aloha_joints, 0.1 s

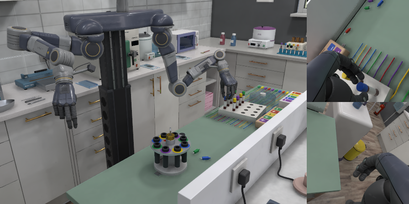R joints 106 101 -94 118 72 -52 46, 379 -439 246, 0 0 -100, 92 -39 0, 45, tips 15 17 124, 24 77 125, 7 77 126, -10 40 66, -21 39 60. L joints 47 20 19 100 32 -109 -67, 341 459 109, 0 0 -100, -96 26 0, 23, tips 15 -27 124, 24 -65 125, 6 -65 125, -10 -41 66, -22 -39 59. Torso joints 702. Base. Camera 1278 -729 677, -75 54 -38, 59 80 -2
[0.818, 0.348, 0.334, 1.747, 0.562, -1.903, -1.172, 0.24, 0.015, -0.027, 0.124, 0.024, -0.065, 0.125, 0.006, -0.065, 0.125, -0.010, -0.041, 0.066, -0.022, -0.039, 0.059, 1.846, 1.769, -1.644, 2.067, 1.264, -0.907, 0.794, 0.47, 0.015, 0.017, 0.124, 0.024, 0.077, 0.125, 0.007, 0.077, 0.126, -0.010, 0.040, 0.066, -0.021, 0.039, 0.060, 0.702, 0.000, 0.000, 0.000]

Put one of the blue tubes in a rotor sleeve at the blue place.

[0.817, 0.336, 0.335, 1.741, 0.562, -1.887, -1.181, 0.18, 0.015, -0.030, 0.124, 0.024, -0.061, 0.125, 0.006, -0.061, 0.125, -0.010, -0.041, 0.065, -0.021, -0.040, 0.059, 1.846, 1.769, -1.645, 2.067, 1.263, -0.907, 0.794, 0.48, 0.015, 0.017, 0.124, 0.024, 0.077, 0.125, 0.007, 0.077, 0.126, -0.010, 0.040, 0.066, -0.021, 0.039, 0.060, 0.702, 0.000, 0.000, 0.000]
